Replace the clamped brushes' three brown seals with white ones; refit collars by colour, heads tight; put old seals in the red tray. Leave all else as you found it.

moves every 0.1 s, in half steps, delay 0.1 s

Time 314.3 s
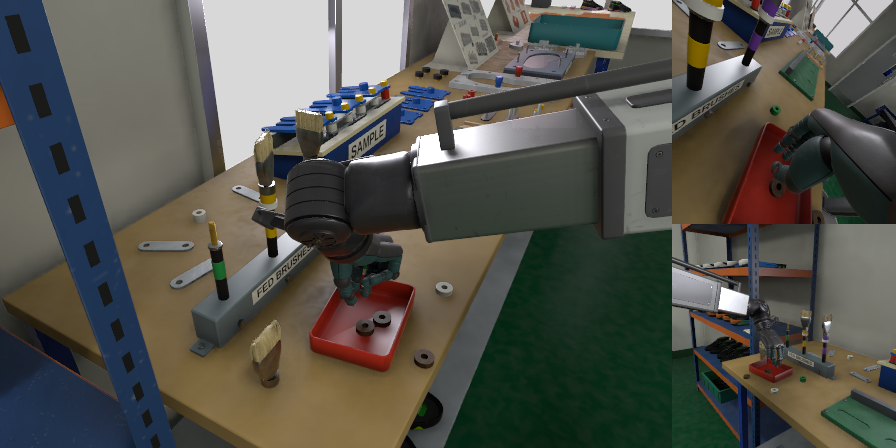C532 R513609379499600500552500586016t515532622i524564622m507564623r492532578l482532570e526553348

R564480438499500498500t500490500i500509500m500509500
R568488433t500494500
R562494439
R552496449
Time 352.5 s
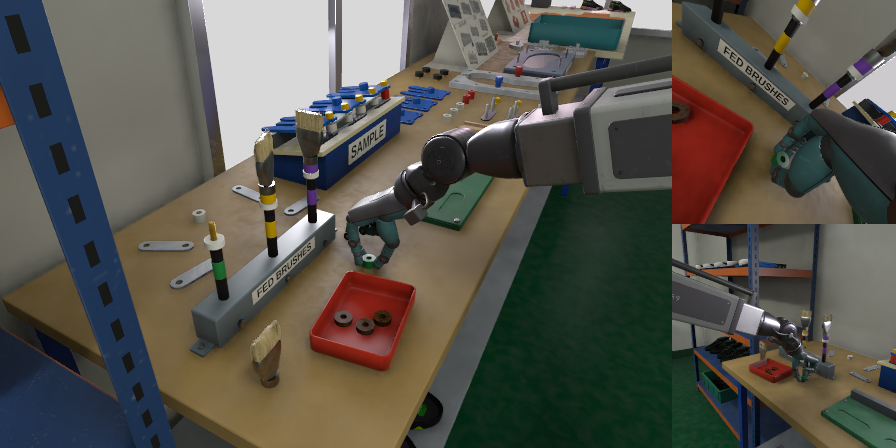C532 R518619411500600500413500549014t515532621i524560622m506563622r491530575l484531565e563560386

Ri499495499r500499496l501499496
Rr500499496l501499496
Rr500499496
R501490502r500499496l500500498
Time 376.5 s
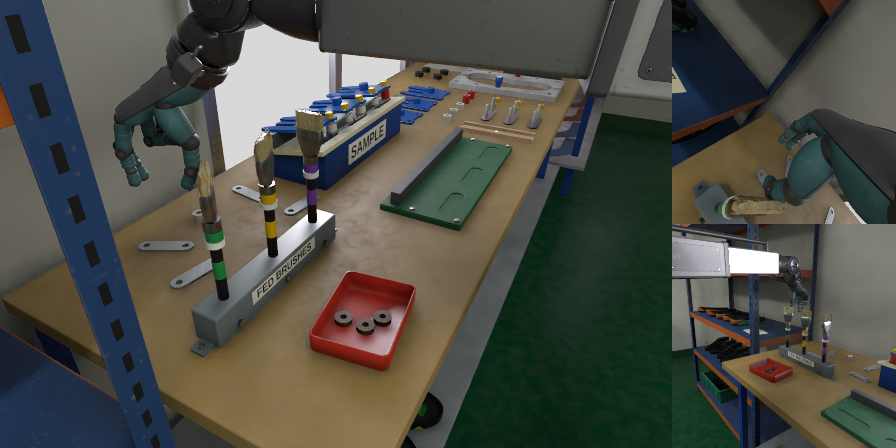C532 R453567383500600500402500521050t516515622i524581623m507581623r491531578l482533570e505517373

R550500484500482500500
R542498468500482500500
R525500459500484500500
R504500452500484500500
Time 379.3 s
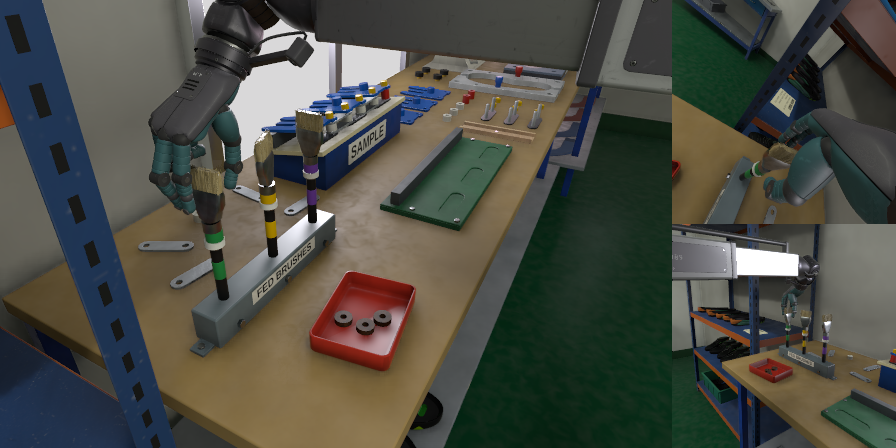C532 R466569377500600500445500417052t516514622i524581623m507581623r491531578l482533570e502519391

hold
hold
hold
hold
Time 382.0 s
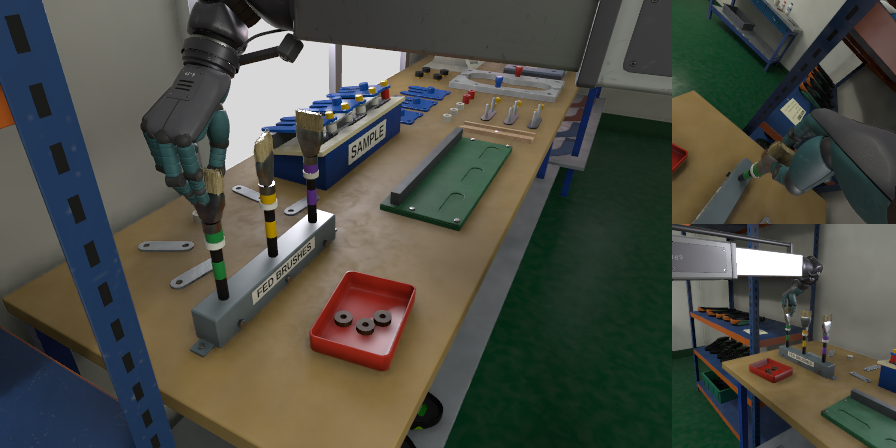C532 R466569377500600500455500411010t515534621i523559622m510560623r492530575l483531566e498519392

R502500504500590500500r500499496l501499496
R502500504500594500500m494481490r500499496l501499496
R502500504500594500500
R502500504500594500500t508533482i497488496m494479489r500499496l500500498
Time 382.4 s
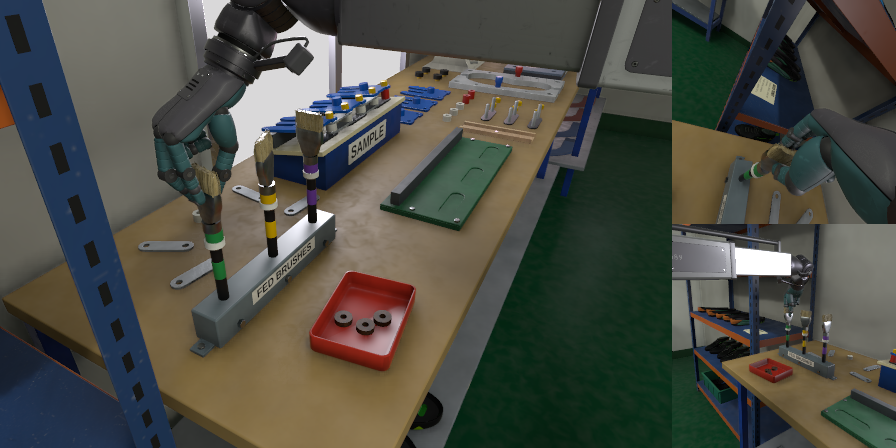C532 R466569377501600500414501449010t513534621i524558622m511561623r492529570l484530561e510519384

R502500504501594502500
R503500505501592502500t511533482m494478488r500500496l500501499
R503500505501592502500
R503500505502588499500t513532483r500500497l500501499
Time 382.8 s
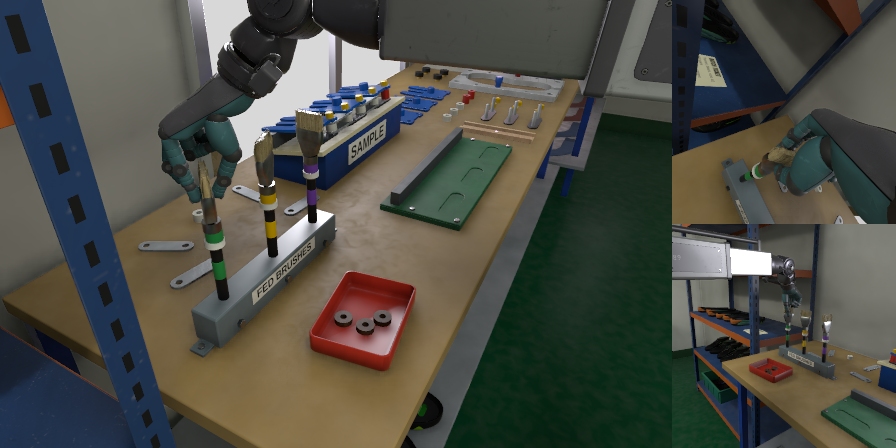C532 R466569377500600500402500520010t510535621i523557622m508562623r492528567l483530558e518519365

R502500508502558499500
Rt516532482m496475487r500500497
Rt518533482i498491497l501500500
R504500507
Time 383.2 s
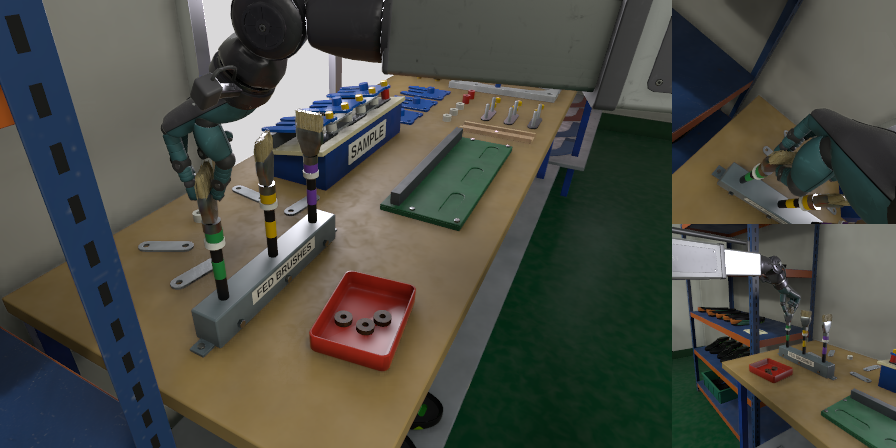C532 R466569377499600500413499550010t508535621i523556621m509563624r492528564l483531556e517519360

Rt515526488i499493498m496479490
Rt505509497i500497499m498493497r499500500l500500501
Rt499500500i500499500m499501500r500500501
R503500505t499499500i499500500
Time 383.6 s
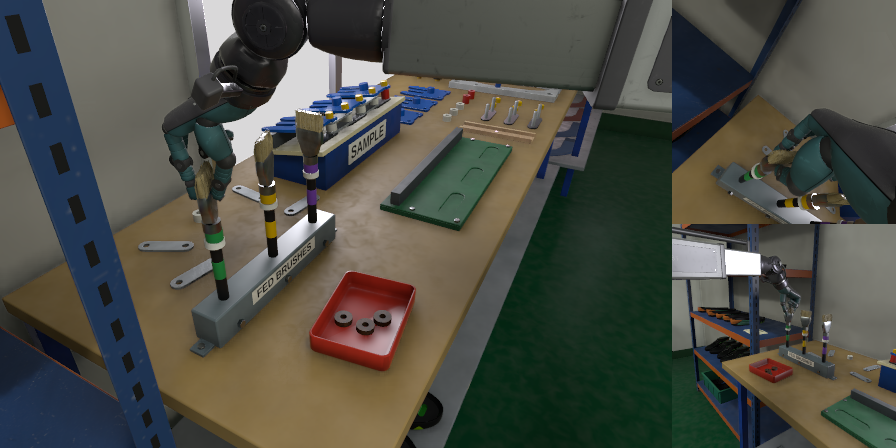C532 R466568377499600500414499550011t509534621i523557622m511564624r492528564l483531556e517519360

Ri499500500m499500500
Rt500499499i500501500m499500499r500500499
Rt500497499i500502500m499502499
Rt502493500i501510501m498504499r500500503l500500503
Rt504491501i501517501m497507499r499501506l500500504
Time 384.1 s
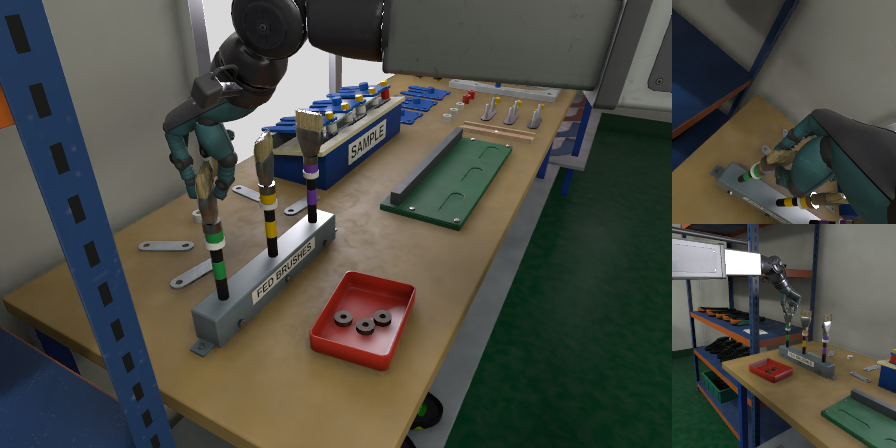C532 R466568377500600500414500551016t508532621i523559622m510567624r492528565l483531557e517519360

Rt505490501i500515499m496510498l500500509
Rt504490501i500511500m497510500
Ri500504500m499505500r500501503l500501507
Rt502496500m500501500r500501503l500501506
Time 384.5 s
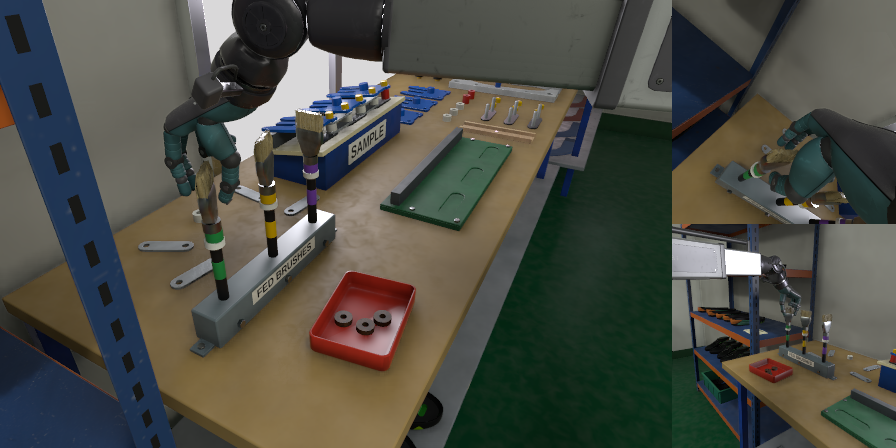C532 R467569377500600500414500551043t514520622i524577623m506579623r491529572l482531564e517519360

Rm500499500r500501503l500501506
R501498502r500501503l500501502
R501488502r500501502l500501502
R501474502
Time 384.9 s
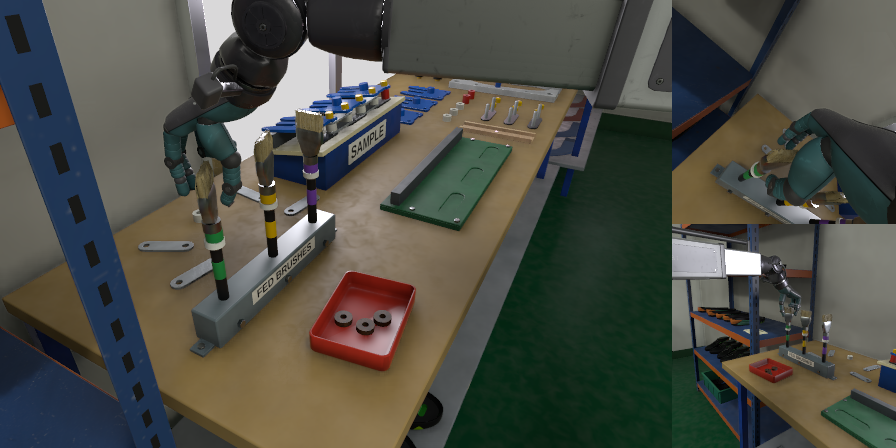C532 R467568377500600500414500551046t515517622i524578623m506579623r492531577l482532569e517518360

R499448503
R499424503
R499410503
R501412502
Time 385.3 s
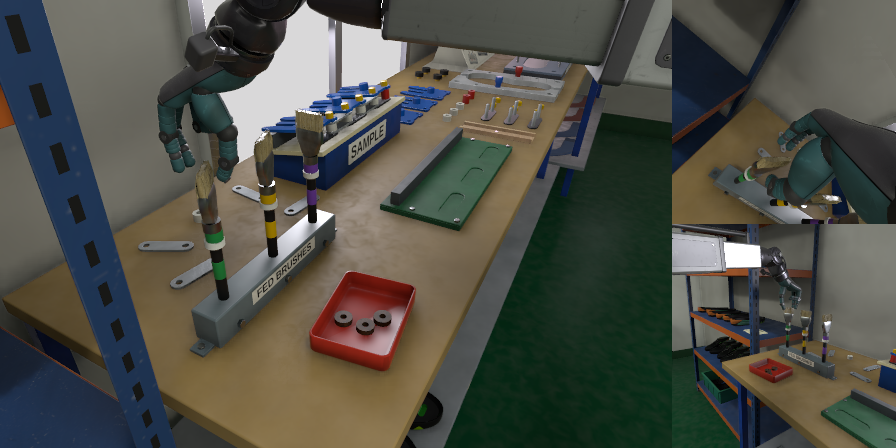C532 R466558377500600500414500551046t515517622i524578623m506579623r492532578l482532570e517510360

R501426502
R499442503
R499458503
R499470503
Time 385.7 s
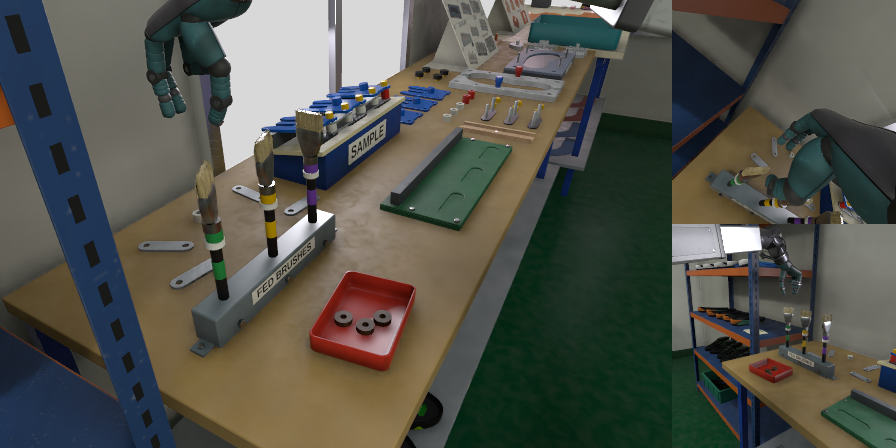C532 R467541377500600500414500551046t515517622i524578623m506579623r492532578l482532570e516496360

R501482502
hold
hold
hold
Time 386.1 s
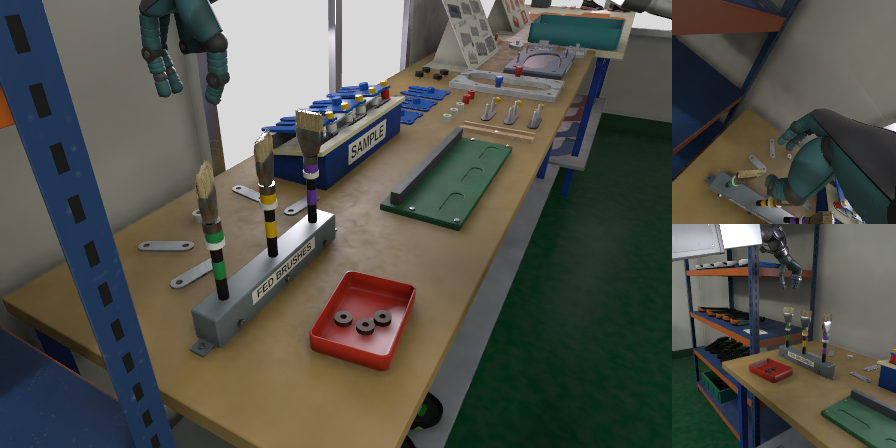C532 R467538377500600500414500551046t515517622i524578623m506579623r492532578l482532570e516494360

hold
hold
hold
hold
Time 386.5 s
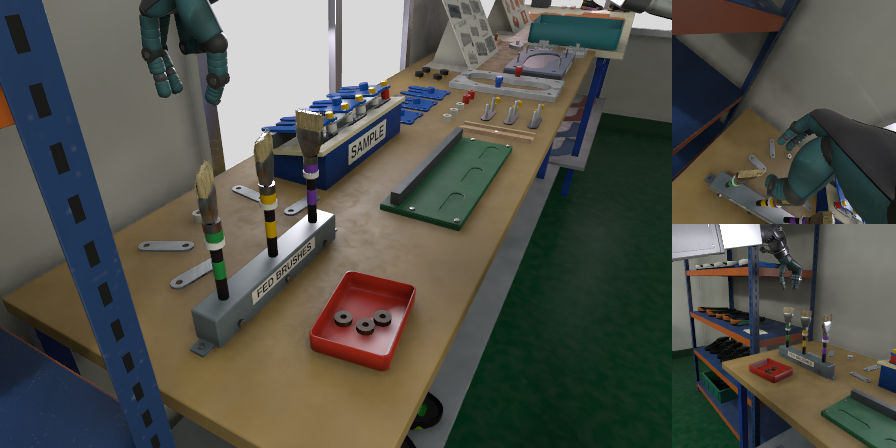C532 R467538377500600500414500551046t515517622i524578623m506579623r492532578l482532570e516494360

hold
hold
hold
hold
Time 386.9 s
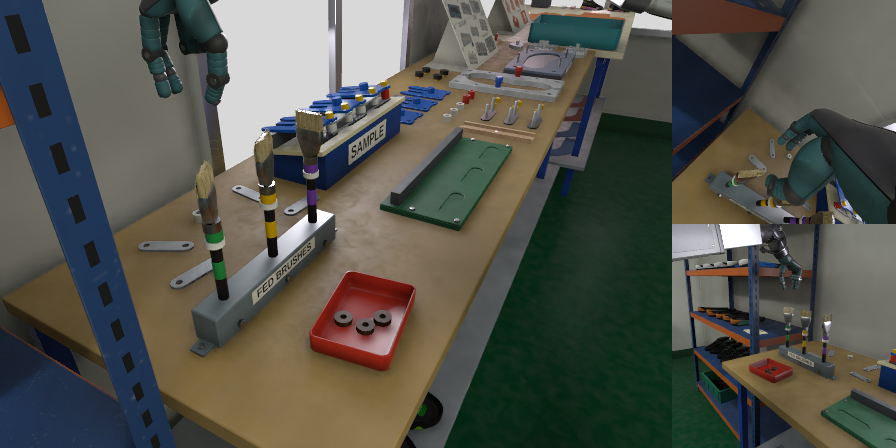C532 R467538377500600500414500551046t515517622i524578623m506579623r492532578l482532570e516494360

done
